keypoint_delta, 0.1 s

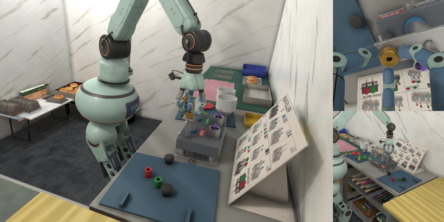R 105 342 777, 0 100 0, 91 0 41, 34, tips 0 -25 146, 22 12 146, -22 12 146. Base. Camera 543, 2 41 91, 100 -5 0

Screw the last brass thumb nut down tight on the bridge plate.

R500500500512500477488500522t500501500i500500500m501500500 B500500500
